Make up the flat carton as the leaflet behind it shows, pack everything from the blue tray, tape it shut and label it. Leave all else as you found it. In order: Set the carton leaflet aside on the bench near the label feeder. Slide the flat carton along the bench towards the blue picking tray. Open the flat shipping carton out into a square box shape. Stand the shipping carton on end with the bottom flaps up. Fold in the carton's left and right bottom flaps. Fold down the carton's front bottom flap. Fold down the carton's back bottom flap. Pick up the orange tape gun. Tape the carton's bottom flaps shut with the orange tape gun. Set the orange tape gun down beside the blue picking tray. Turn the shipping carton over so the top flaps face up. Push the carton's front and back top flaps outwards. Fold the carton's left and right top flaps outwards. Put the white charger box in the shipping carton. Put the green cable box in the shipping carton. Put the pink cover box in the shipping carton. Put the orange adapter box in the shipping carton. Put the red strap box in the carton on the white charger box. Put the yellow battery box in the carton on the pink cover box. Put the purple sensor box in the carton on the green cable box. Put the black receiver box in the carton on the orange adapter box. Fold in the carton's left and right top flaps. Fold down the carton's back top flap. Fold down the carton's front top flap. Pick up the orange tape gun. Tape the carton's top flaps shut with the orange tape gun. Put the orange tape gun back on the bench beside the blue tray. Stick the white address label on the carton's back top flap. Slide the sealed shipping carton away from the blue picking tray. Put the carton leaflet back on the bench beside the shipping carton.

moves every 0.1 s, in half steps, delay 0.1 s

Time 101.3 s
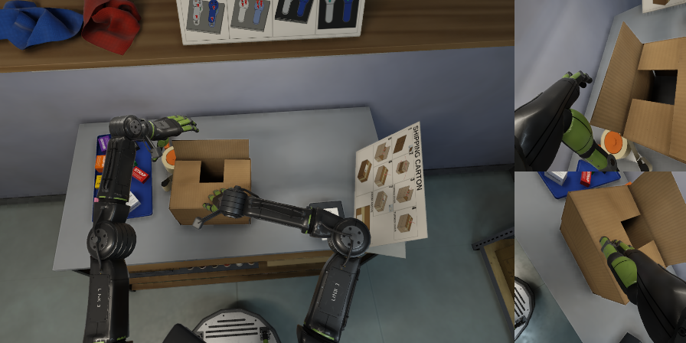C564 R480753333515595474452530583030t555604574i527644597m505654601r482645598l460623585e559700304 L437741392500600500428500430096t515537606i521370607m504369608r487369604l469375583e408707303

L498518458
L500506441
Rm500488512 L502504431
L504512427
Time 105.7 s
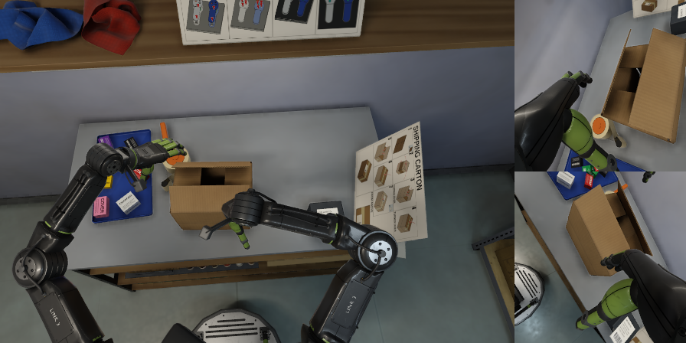C564 R491726317517594470453534581096t519490624i521606624m504607625r487608621l471605602e568687295 L432729364500600500429500429096t515537606i521371607m504370608r487369604l469375583e375705289

R522452511517508506500e521480477 L454524486500498500500e469512478
R544414522532516510500r500499500l501500500e540470458 L412546478e445526455
R554408527540520512500e550480451 L391556471500498500500
R557424528544522512500 L391556471500496500500
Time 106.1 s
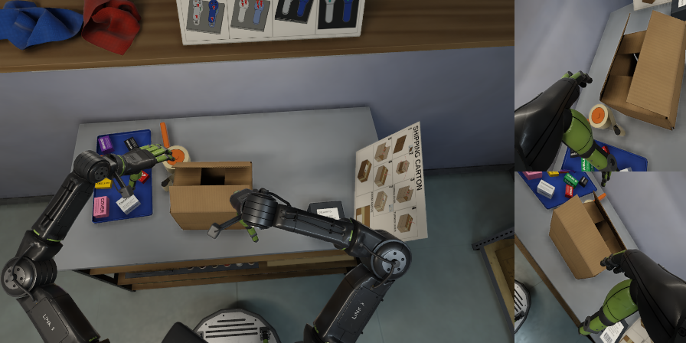C564 R498712322509599489460514591096t515488623i521606624m504607625r488607622l472603603e576683287 L417737360500600500430500428096t515537606i521371607m504370608r487369604l469375583e364710281

R561452534546524512500 L391558473
R564478537546524514500 L393558475500496500500
R566512537546524514500 L394558477
R564540535546524514500 L393556475498498500500e467520450
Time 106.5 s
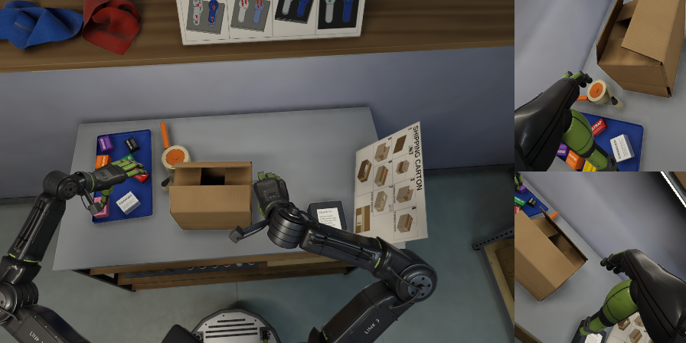C564 R511707332500597523478478595096t515488623i521606624m504607625r488607621l472605602e588688277 L393750355500600500432500426096t515537606i521371607m504370608r487369604l469375583e354717268

R561568534546524514500 L393558473498496500500
R557580528542522512500 L393556473500496500500
R533554516525512507500e527540478 L391556475500496500500
L391556475
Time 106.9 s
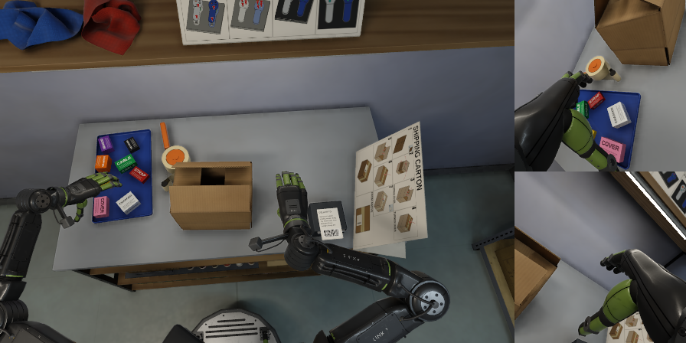C564 R522720339497587550495450587096t515488623i521606624m504606625r488607621l472605602e598702270 L366765348501600500435500424096t515537606i521371607m504370608r487369604l469375583e348721259

R500498500502502500500 L391558475500496500500
L398556476
L439532482
L483508492500500502500
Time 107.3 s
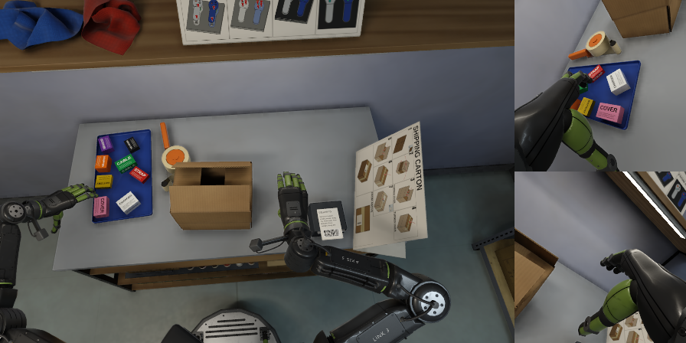C564 R521720339497587550495450586096t515488623i521606624m504606625r488607621l472605602e598702270 L349774345501600500436500423096t515537606i521371607m504370608r487369604l469375583e348725256

hold
hold
hold
hold
